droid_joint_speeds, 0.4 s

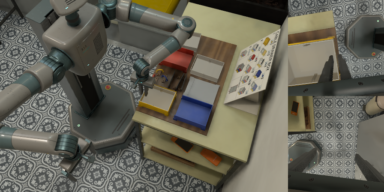R joints -7 114 10 114 113 -82 26, 442 -510 261, 0 0 -100, 0 -100 0, 128. L joints 81 21 -94 129 -101 89 26, 408 31 47, 0 0 -100, -99 -15 0, 17. Torso joints 666. Base. Camera 881 -627 1439, -29 40 -87, 85 52 -4

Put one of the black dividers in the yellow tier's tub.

[0.00, 0.00, 0.00, 0.00, 0.00, 0.00, 0.00, 0.00, 0.19, 0.03, 0.18, 0.05, 0.29, 0.09, 0.00, 0.87, 0.000, 0.000, 0.000, 0.000]
